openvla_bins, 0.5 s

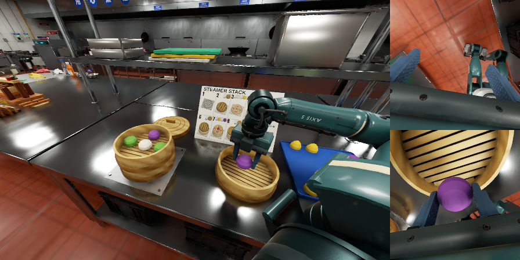R 171 106 462, 1 83 56, 80 33 -51, 54. L -523 69 33, 0 83 56, 85 -30 44, 110. Base. Head -32 34. Camera 1284, 0 -83 -56

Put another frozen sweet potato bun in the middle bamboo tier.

36 109 129 128 112 117 102 128 128 128 128 128 128 255 128 128 128 128 128
